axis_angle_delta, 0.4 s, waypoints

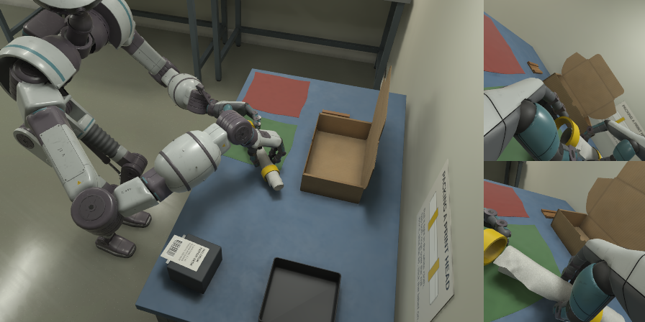R 790 -71 909, -1 5 -100, 79 62 2, 31, tips 21 28 154, 29 80 155, 6 80 155. L 685 58 923, 62 -79 0, -79 -62 1, 50, tips 21 -19 153, 30 -90 154, 6 -90 154. Base. Camera 997 -1006 1939, -20 65 -74, 96 29 0

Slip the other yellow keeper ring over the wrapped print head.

right position: 0.0 0.0 0.2; rotation: 0.95 0.30 -0.09 0.2; gripper: 1.7; thumb: 0.2 2.5 -0.6; index: 0.0 -1.6 -0.5; middle: 0.0 -0.9 -0.4
left position: 0.1 -0.4 0.0; rotation: 0.93 0.37 -0.01 0.6; gripper: 3.6; thumb: 0.1 -1.3 -0.1; index: 0.0 0.8 -0.1; middle: 0.0 0.5 -0.1
base: 0.0 0.0 0.0
